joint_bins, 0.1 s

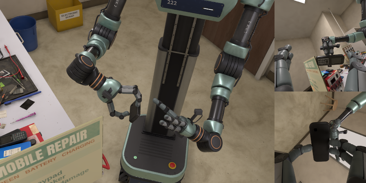R joints 11 16 99 73 -95 -93, 484 -130 325, 7 83 -55, -34 54 77, 40, tips 0 -28 130, 12 29 130, -12 29 131. L joints 20 -8 47 113 -96 -52, 490 -41 359, 0 -86 51, -87 -26 -43, 126, tips 0 82 141, 12 -81 142, -12 -81 143. Torso joints 885. Camera 1167 -58 1112, -70 -7 -71, -19 98 9

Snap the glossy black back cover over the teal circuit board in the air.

120 134 128 125 135 132 51 128 128 128 128 128 128 128 128 128 128 128 128 128 128 128 255 128 128 128 128 128 128 128 128 128 128
